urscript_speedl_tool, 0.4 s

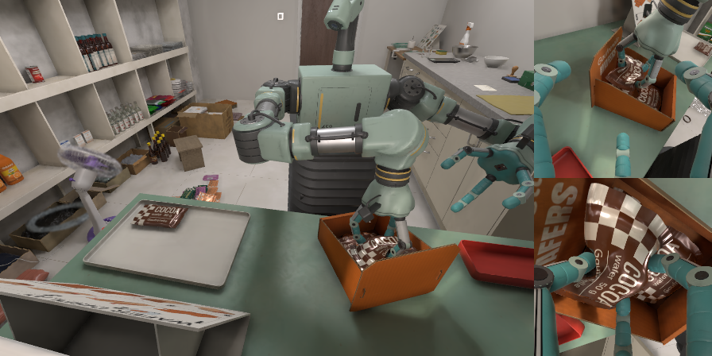R 235 427 367, 3 99 -16, -21 17 96, 59, tips 0 -40 147, 31 19 147, -32 18 147. L 409 323 408, -84 34 -43, -54 -62 57, 119, tips 0 68 147, 59 -34 147, -58 -34 147. Base. Camera 527, -2 56 83, 100 3 0

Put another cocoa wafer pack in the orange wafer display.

speedl(in_tool([-0.001, 0.008, 0.096, 0.00, 0.00, 0.00]), a=5) # right
rq_move(143) # right
set_thumb([0.000, -0.012, 0.001]) # right
set_index([0.013, 0.006, 0.001]) # right
set_middle([-0.014, 0.008, 0.001]) # right
speedl(in_tool([0.000, 0.000, 0.001, 0.00, 0.00, 0.00]), a=5) # left
rq_move(41) # left
set_thumb([0.000, 0.000, 0.000]) # left
set_index([0.000, 0.000, 0.000]) # left
set_middle([0.000, 0.000, 0.000]) # left
set_base([0.000, 0.000, 0.000])
